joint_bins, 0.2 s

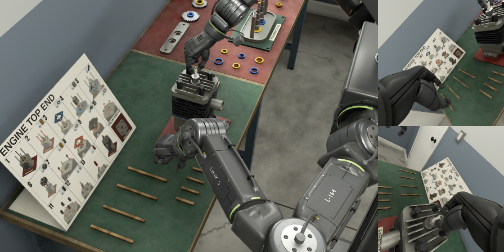R joints 120 34 -124 109 84 -34 39, 531 -51 1066, 3 2 -100, 75 66 4, 0, tips 11 31 104, 13 48 105, 6 37 55, -8 34 50, -18 33 45. L joints 124 82 -120 128 75 -59 36, 453 288 1071, 0 0 -100, -96 26 0, 14, tips 13 -20 105, 13 -58 106, 5 -36 62, -8 -34 56, -18 -33 50. Torso joints 759. Base. Camera 150 930 1954, 26 -63 -73, -92 -38 1

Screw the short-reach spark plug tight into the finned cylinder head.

131 118 130 135 102 94 205 0 129 128 128 128 128 128 128 128 127 128 128 127 128 128 128 128 128 128 128 128 128 128 45 128 128 128 128 128 128 128 128 128 128 128 128 128 128 128 128 128 128 128
